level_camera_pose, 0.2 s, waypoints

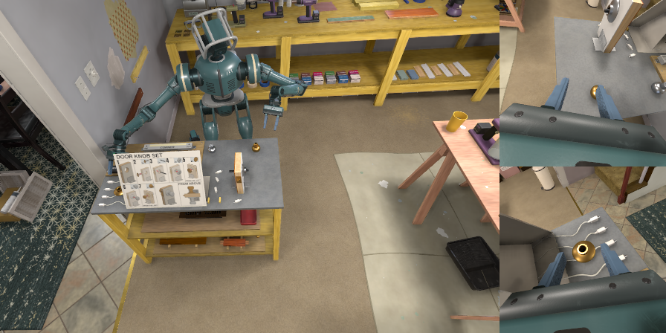R -794 1155 904, -19 64 -74, -97 0 25, 64. L 51 1104 1156, -23 64 -73, -96 -2 29, 50. Base. Camera 1258, -5 78 62, 100 6 0
R302789476481564426403500525064 L513776539477564427404498529050 B500500500

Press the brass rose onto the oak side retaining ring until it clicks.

R301794471481564426403500525044
